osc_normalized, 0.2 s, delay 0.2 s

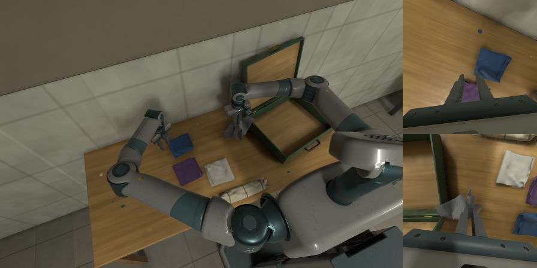R 619 -37 175, 0 -7 -100, 1 100 -7, 11. L 663 383 137, 0 0 -100, 49 -87 0, 34. Base. Camera 24 374 1168, 51 -17 -84, -37 -93 -4

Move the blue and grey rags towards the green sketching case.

[-0.002, 0.091, -0.097, -0.017, -0.010, 0.000, 0.88, 0.000, 0.000, 0.000, 0.000, 0.000, 0.000, 0.47, 0.000, 0.000, 0.000]
